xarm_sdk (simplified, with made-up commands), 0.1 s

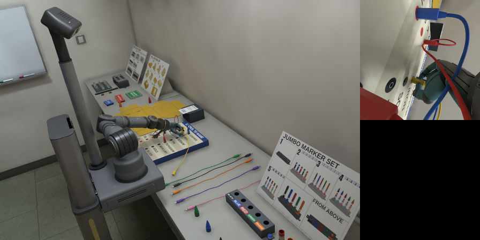R 466 362 54, 55 -54 -64, 70 71 1, 1, tips 13 29 89, 15 49 93, 6 37 53. Base. Camera -114 -1189 981, 31 84 -45, 90 -41 -14
arm.set_servo_cartesian([466.4, 362.3, 53.6, 179.1, 50.0, 134.5])
arm.set_gripper_position(15)
arm.move_thumb(12.8, 29.3, 89.5)
arm.move_index(15.0, 49.1, 92.8)
arm.move_middle(5.5, 37.5, 52.7)
base.move(0.0, 0.0, 0.0)

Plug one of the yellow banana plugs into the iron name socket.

arm.set_servo_cartesian([465.7, 362.2, 53.2, 179.8, 50.0, 135.2])
arm.set_gripper_position(0)
arm.move_thumb(12.8, 28.3, 89.5)
arm.move_index(15.0, 50.1, 92.8)
arm.move_middle(5.5, 37.5, 52.6)
